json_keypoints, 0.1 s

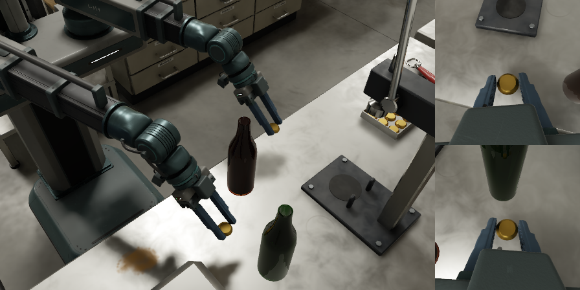R 779 72 95, 58 20 -79, 32 -95 -1, 32. L 639 354 96, 59 19 -79, 29 -96 -1, 33. Camera 1093 -203 857, -50 41 -76, 64 77 -1
{"right": {"points": [708.7, 48.3, 189.8, 770.6, 96.9, 95.4, 787.0, 47.5, 95.2]}, "left": {"points": [568.3, 331.5, 190.0, 646.9, 328.7, 95.6, 631.3, 379.3, 95.9]}}

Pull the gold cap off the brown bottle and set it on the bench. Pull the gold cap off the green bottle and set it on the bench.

{"right": {"points": [707.6, 47.5, 162.6, 775.9, 81.4, 69.4, 782.2, 62.4, 69.3]}, "left": {"points": [567.4, 330.7, 162.9, 646.0, 332.8, 69.7, 633.2, 374.4, 69.9]}}
